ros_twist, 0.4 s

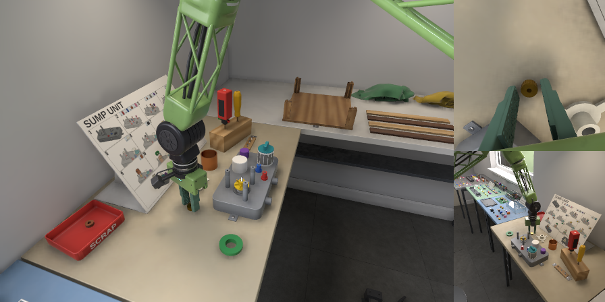R 839 134 7, -1 0 -100, 100 -3 -1, 32. Camera 387 480 546, 56 -63 -53, -75 -66 -2

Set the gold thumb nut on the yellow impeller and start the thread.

twist: {linear: {x: -0.001, y: 0.001, z: -0.016}, angular: {x: 0.00, y: 0.00, z: 0.00}}
gripper: {position: 0.032}
